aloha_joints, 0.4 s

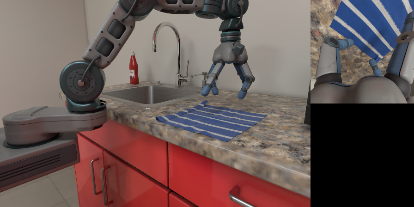R joints 40 -8 29 71 0 80 -119, 569 -342 973, 0 0 -100, 5 100 0, 72, tips 0 -46 158, 124 0 138, 0 44 158, -124 0 138. Torso joints 524. Camera -50 -664 1096, 65 72 -23, 74 -68 -3
[0.692, -0.137, 0.511, 1.231, -0.007, 1.398, -2.074, 0.45, 0.000, -0.046, 0.158, 0.124, 0.000, 0.138, 0.000, 0.044, 0.158, -0.124, 0.000, 0.138, 0.524]

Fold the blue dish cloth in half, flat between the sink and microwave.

[0.687, -0.090, 0.454, 1.319, -0.004, 1.366, -1.852, 1.00, 0.000, -0.093, 0.157, 0.124, 0.000, 0.137, 0.000, 0.093, 0.157, -0.124, 0.000, 0.138, 0.524]
